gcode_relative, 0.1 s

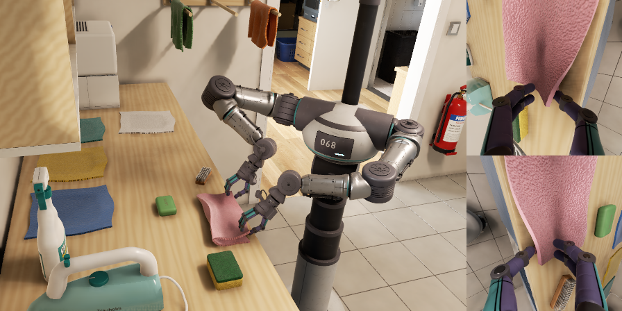R 275 -241 35, 36 -39 -85, 57 -62 53, 21, tips 0 -17 96, 8 16 97, -8 16 97. L 408 -131 33, 41 -46 -79, -53 58 -61, 21, tips 0 17 96, 8 -16 97, -8 -16 97. Camera 1260 206 740, -80 -37 -47, -45 89 6

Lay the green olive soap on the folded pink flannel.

T1 G91 G1 X-3.9 Y2.0 Z9.3 A2.0 B2.1 C0.0 S21.1
T2 G91 G1 X-3.5 Y3.4 Z4.6 A0.0 B0.0 C0.0 S21.1
